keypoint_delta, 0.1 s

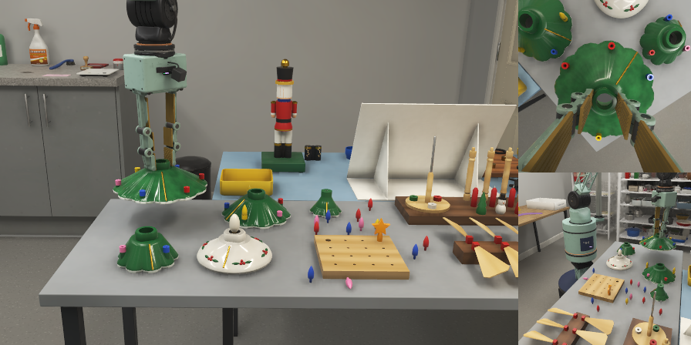R -231 345 1202, 0 100 1, -70 0 -72, 44. Base. Camera 513, 0 30 95, 100 -1 0

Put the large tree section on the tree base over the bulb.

R535479465498500487504500508 B500500500
